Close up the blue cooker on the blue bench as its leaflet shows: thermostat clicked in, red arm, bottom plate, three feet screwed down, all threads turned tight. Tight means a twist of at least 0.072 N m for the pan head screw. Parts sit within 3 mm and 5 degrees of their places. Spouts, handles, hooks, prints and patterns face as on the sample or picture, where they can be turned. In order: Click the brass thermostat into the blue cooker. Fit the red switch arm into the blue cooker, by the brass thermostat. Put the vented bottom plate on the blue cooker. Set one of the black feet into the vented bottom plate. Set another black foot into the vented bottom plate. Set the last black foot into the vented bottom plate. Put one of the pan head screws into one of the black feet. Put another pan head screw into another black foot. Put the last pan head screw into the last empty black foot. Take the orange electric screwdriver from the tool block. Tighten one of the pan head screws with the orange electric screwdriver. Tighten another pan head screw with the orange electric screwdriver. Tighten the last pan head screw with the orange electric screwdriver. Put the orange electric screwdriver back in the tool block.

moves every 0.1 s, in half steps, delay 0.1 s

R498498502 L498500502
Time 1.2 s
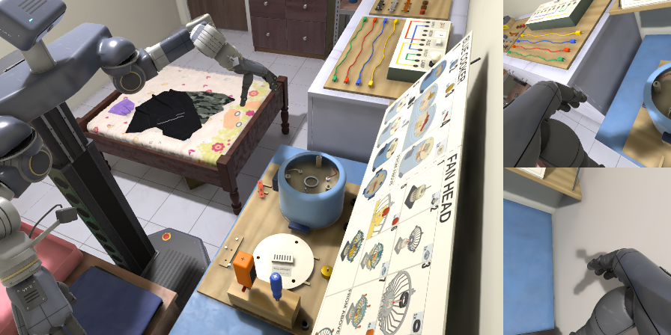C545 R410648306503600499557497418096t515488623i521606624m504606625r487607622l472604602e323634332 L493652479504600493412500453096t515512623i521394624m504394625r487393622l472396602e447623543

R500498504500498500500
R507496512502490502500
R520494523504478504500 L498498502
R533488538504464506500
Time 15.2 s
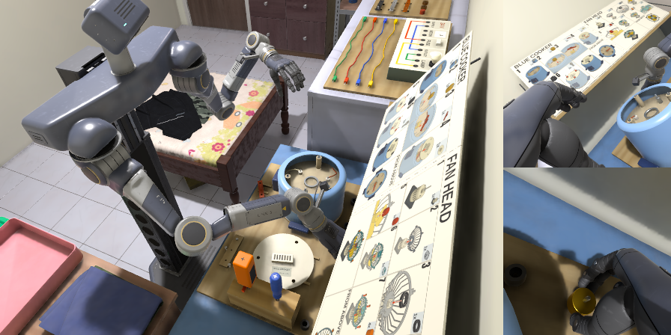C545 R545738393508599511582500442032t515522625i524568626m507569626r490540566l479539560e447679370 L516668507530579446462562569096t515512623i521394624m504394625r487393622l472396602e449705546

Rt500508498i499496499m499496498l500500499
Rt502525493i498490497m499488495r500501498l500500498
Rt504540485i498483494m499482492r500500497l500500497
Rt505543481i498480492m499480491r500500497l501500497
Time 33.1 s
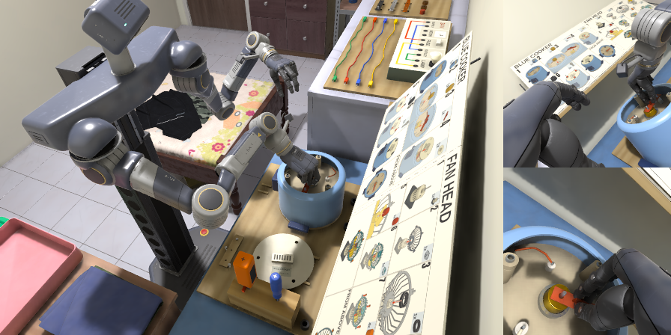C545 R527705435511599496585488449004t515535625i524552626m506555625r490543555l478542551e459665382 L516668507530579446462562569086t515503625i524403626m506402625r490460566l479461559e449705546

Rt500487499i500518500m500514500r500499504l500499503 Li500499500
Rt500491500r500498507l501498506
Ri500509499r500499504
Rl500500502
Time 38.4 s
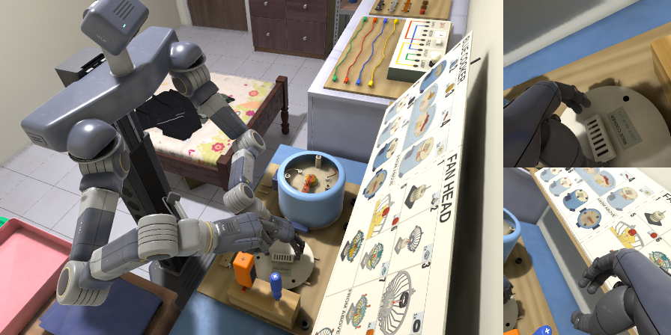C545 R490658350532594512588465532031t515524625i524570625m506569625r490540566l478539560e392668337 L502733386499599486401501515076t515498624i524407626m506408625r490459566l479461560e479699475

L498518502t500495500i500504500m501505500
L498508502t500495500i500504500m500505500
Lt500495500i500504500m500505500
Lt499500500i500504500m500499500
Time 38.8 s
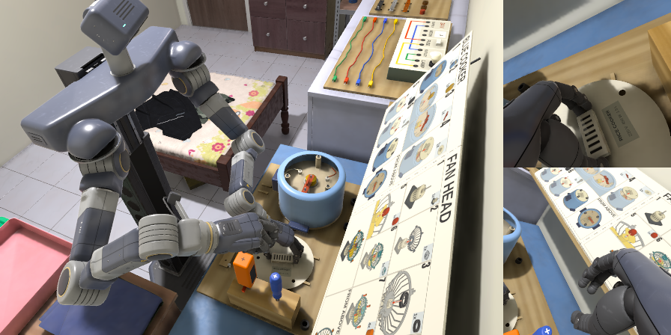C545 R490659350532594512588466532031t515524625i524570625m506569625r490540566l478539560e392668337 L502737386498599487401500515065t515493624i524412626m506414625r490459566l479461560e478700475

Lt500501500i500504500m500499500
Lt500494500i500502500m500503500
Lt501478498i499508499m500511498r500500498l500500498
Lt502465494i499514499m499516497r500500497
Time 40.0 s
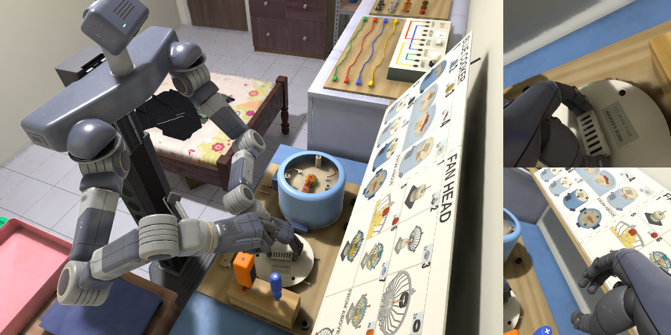C545 R490659350532594512588465532031t515524625i524570625m506569625r490540566l478539560e392668337 L502727386498599486401500515060t515490625i524415625m507415625r491459558l479459553e480698474

L501402508500506502500l500499498e527468485
L501396510500510500500e531462487
L506394516500516500500i498519498r499499499l500499499e531464493
L508396523500524500500e534466501
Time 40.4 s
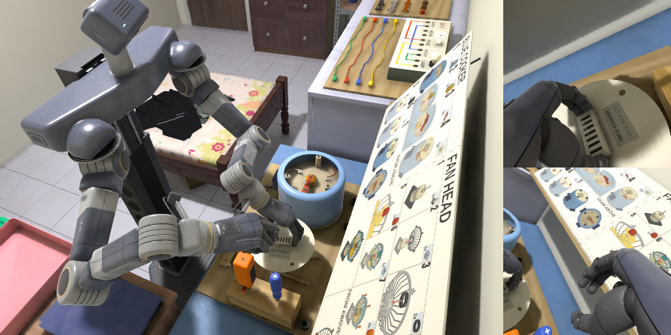C545 R490659350532594512588465532031t515524625i524570625m506569625r490540566l478539560e392668337 L502707388497599486403500522060t515490625i524415625m507415625r490458557l478458552e486691472

L516404539500538500500e539474524
L521414552500552500500e541480546
L529436565500564500500
R498498504 L533460573500572500500
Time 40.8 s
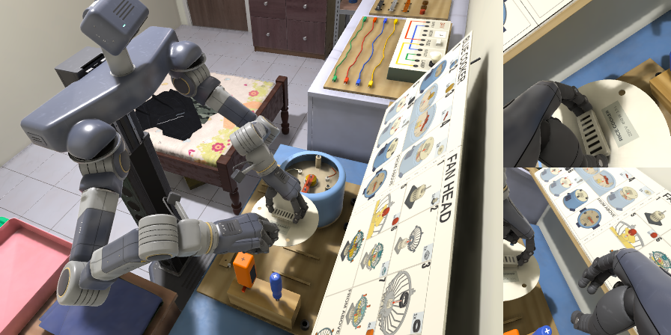C545 R490659350532594512588465532031t515524625i524570625m506569625r490540566l478539560e392668337 L508688400492599489422500562060t515490625i524415625m507415625r490458556l478458551e494687481

L538480577500574500500
L538492579500576500500
L538500581500576500500
L540506582500576500500
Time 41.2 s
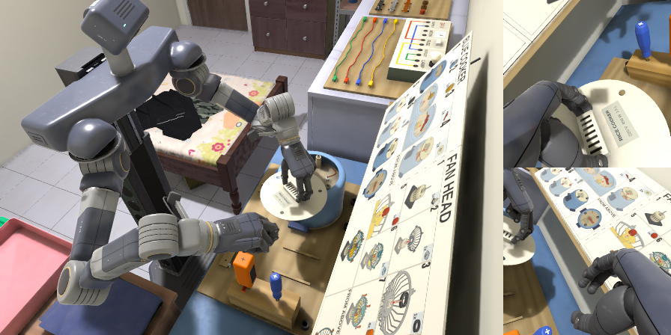C545 R490659350532594512588465532031t515524625i524570625m506569625r490540566l478539560e392668337 L515687415487599495461500592060t515490625i524415625m507415625r490458556l478458551e497689497

L540512582500576500500
L542516582500576500500
L542524580500572500500
L538528575500568500500e521466526
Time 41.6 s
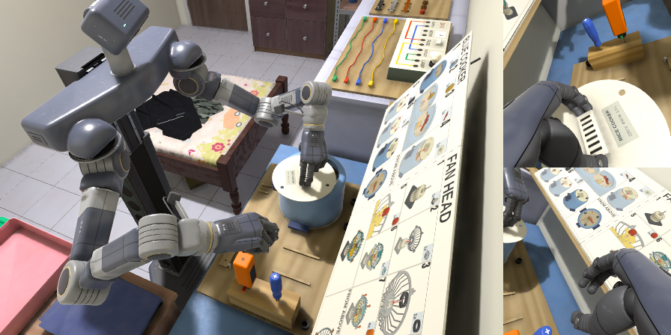C545 R490659350532594512588465532031t515524625i524570625m506569625r490540566l478539560e392668337 L525691433486599502515500599060t515490625i524415625m507415625r490458556l478458551e499685505

L528528556500552500500e521464528
L518524536500534498500e516470522
L506514519e507486511
L501502506500504500500e502494502
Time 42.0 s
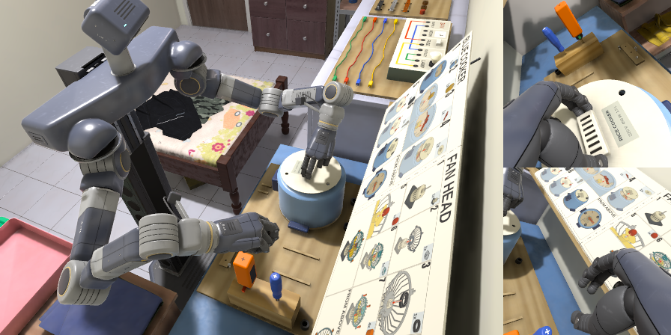C545 R491659351532594512588466532031t515524625i524570625m506569625r490540566l478539560e392668337 L530696442488599506542500591060t515490625i524415625m507415625r490458556l478458551e502680510

L498498500
hold
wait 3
L498500500
hold
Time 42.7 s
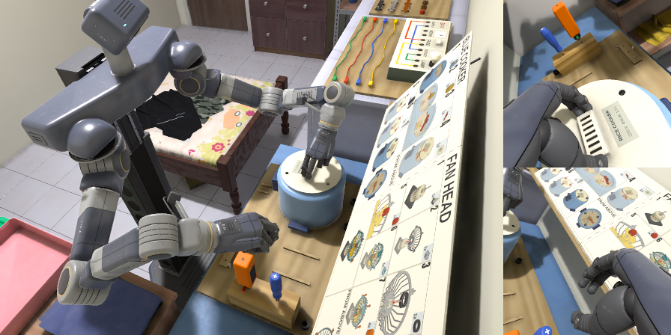C545 R490659350532594512588466532031t515524625i524570625m506569625r490540566l478539560e392668337 L530696442487599506542500591060t515490625i524415625m507415625r490458556l478458551e502680510

hold
hold
L498500502502500498500
L500500502
L500500502500502498500
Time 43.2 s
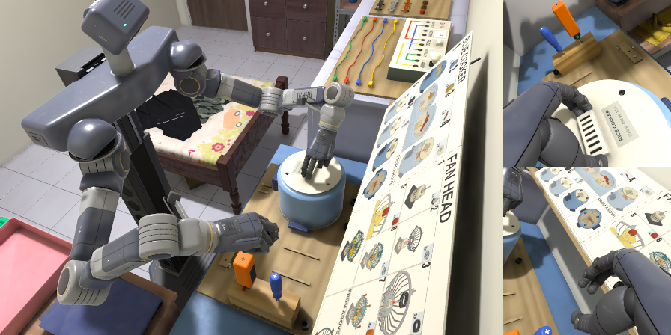C545 R490659350532594512588466532031t515524625i524570625m506569625r490540566l478539560e392668337 L530697442488599507542499591060t515490625i524415625m507415625r490458556l478458551e502680510

L498502502
L498504502
L498504502
L498504502
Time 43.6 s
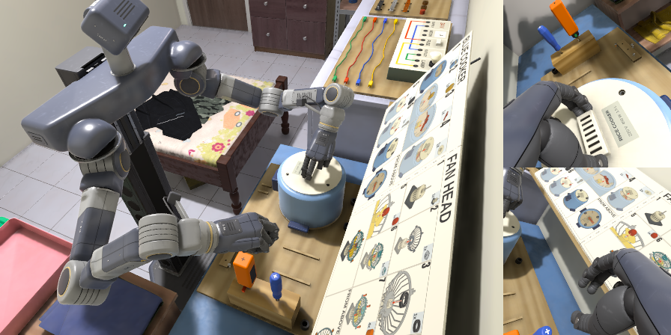C545 R490659350532594512588466532031t515524625i524570625m506569625r490540566l478539560e392668337 L530698442489599507543499590060t515490625i524415625m507415625r490458556l478458551e502680510

L498506502
hold
hold
hold
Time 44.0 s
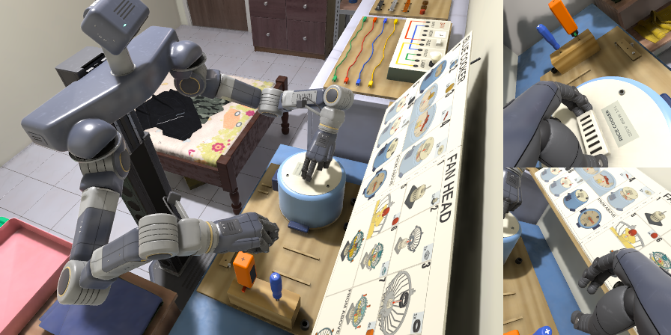C545 R490659350532594512588466532031t515524625i524570625m506569625r490540566l478539560e392668337 L530699442489599506543499590060t515490625i524415625m507415625r490458556l478458551e502681510

Lt501480498i499510500m500510499
Lt499500500i500501500m500501500
Lt500501500i500499500m500499500
Lt500502500i500497500m500497500
Lt500502500i500496500m500496500
Lt500509499i500493500m500493500r500501502l500501501
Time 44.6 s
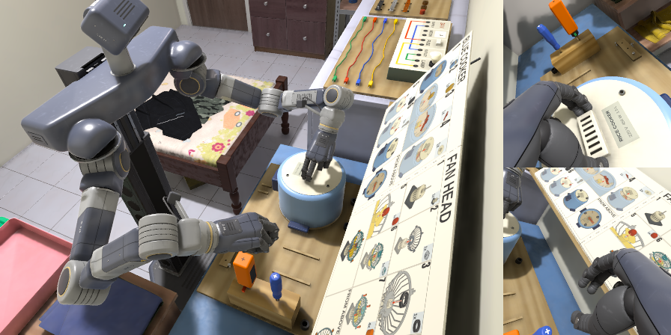C545 R490659350532594512588466532031t515524625i524570625m506569625r490540566l478539560e392668337 L530699442489599506543499590067t515494625i524412625m507412625r490458556l478458551e502681510

Lt500506500i500496500m500495500r500503503l500500503
Lt500503500i500499500m500499500r500501506l500501504
Lt500499500r500500504
Lr500501503l501503504
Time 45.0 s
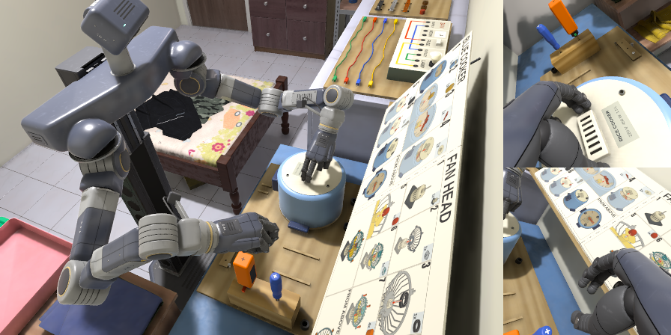C545 R490659350532594512588466532031t515524625i524570625m506569625r490540566l478539560e392668337 L530699442489599507543499590077t515499624i524408625m507408625r490460561l478459555e502680510

L498498502t500499500r500500502l501502503
Lr500500502l501501503
L498492502r500500502
L498484502r500500502
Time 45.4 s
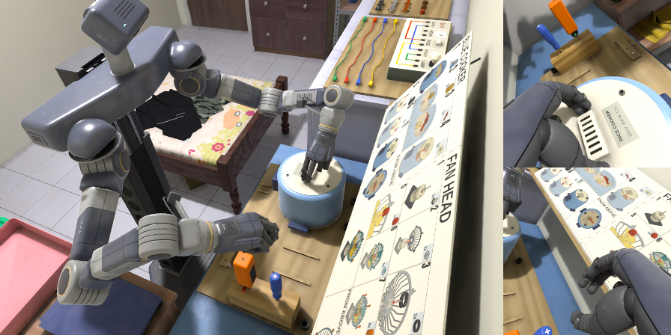C545 R490659350532594512588466532031t515524625i524570625m506569625r490540566l478539560e392668337 L530699442489599507543499590075t515498624i524408625m507408625r490460564l479461559e502680510

L498474500e510482501
L498462500r500499501e517466508
L498458502e517464508
L498460504e513470505
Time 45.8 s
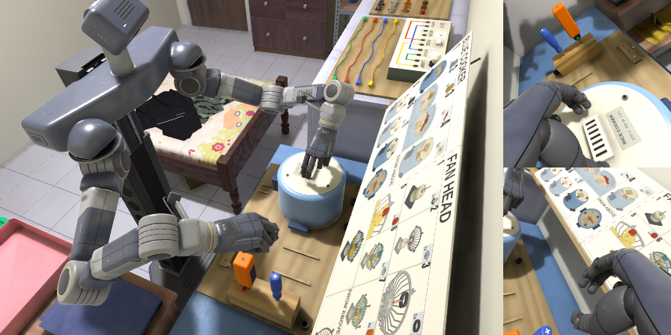C545 R490659350532594512588466532031t515524625i524570625m506569625r490540566l478539560e392668337 L530691441489599507543499590075t515498624i524408625m507408625r490460566l479461559e505675511

L498470504e510476503
hold
hold
hold
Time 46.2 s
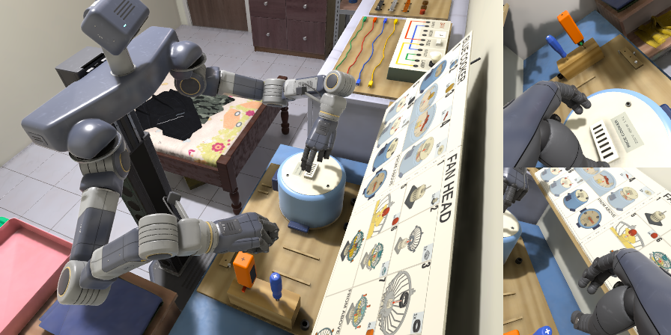C545 R490659350532594512588466532031t515524625i524570625m506569625r490540566l478539560e392668337 L530687442489599507543499590075t515498624i524408625m507408625r490460566l479461559e506672512

Lm500501500
Lt500503500i498496500m499513497
Lt500508500i495491500m498535482
Lt500512499i493488499m499541463
Lt500510499i494491498m501530455
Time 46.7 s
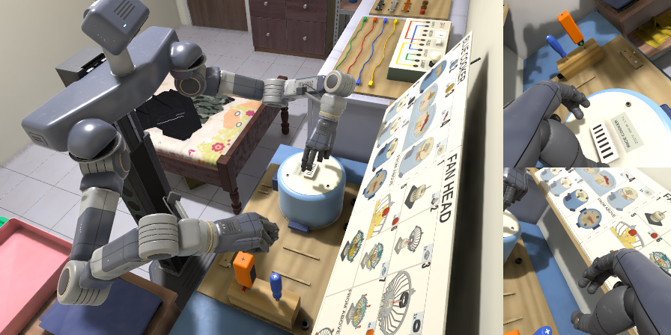C545 R490659350532594512588466532031t515524625i524570625m506569625r490540566l478539560e392668337 L530687442489599507543499590071t515504624i520401626m505436614r490460566l479461559e506672512

Lt500506499
hold
hold
Lm500500499
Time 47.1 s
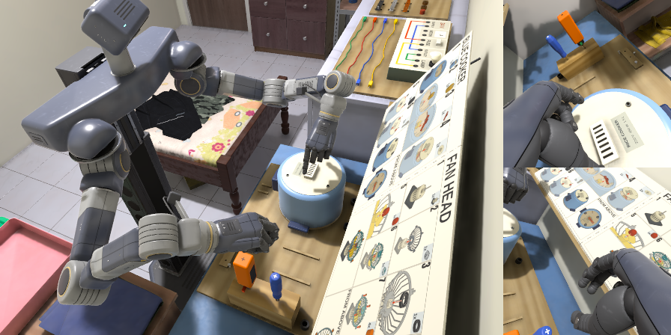C545 R490659350532594512588466532031t515524625i524570625m506569625r490540566l478539560e392668337 L530687442489599507543499590072t515512623i515394624m506456575r490460566l479461559e506672512

L509498505500492500500t500492502i499508502
L525496512500480498500t500489502i499512502
L546496521500462498500t500487501i500512501
L565500532500444500500t500489500i500511500
